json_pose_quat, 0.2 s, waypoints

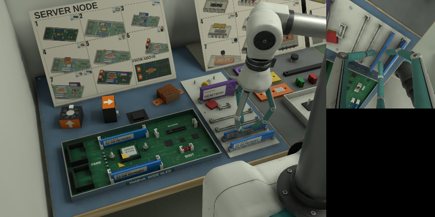R 423 -192 886, 0 1 -100, -100 -1 0, 31, tips 0 -22 199, 19 11 200, -19 11 199. Camera -167 242 1575, 71 -23 -66, -33 -94 -2
{"arm": {"position": [0.423, -0.192, 0.886], "rotation": [0.003, -0.709, 0.705, 0.001], "gripper": 0.031, "thumb": [0.000, -0.022, 0.199], "index": [0.019, 0.011, 0.200], "middle": [-0.019, 0.011, 0.199]}}

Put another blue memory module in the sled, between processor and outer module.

{"arm": {"position": [0.423, -0.192, 0.875], "rotation": [0.003, -0.709, 0.705, 0.002], "index": [0.019, 0.011, 0.199]}}
